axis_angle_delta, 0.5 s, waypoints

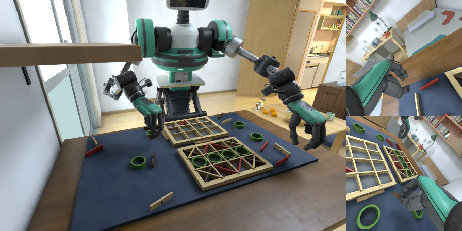R 455 -216 75, 11 5 -99, 72 68 12, 0, tips 14 39 124, 23 53 126, 6 53 125, -10 40 59, -21 40 54. L 658 223 83, 8 2 -100, -95 -30 -8, 19, tips 15 -30 124, 23 -63 125, 6 -64 125, -10 -40 66, -21 -39 59. Base. Camera 1014 -281 384, -89 21 -40, 23 97 -1

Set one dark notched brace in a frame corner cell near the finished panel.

right position: -1.3 9.3 -1.0; rotation: -0.19 -0.26 0.95 10.5; thumb: 0.3 2.0 -0.8; index: -0.3 -1.1 -0.5; middle: 0.0 -0.9 -0.5; ring: 0.0 0.1 -0.2; little: 0.0 0.2 -0.3
left position: 0.0 0.0 0.0; gripper: 1.9; thumb: 0.0 0.0 0.0; index: 0.1 -0.1 0.0; middle: 0.0 0.0 0.0; ring: 0.0 0.0 0.0; little: 0.0 0.0 0.0
base: 0.0 0.0 0.0
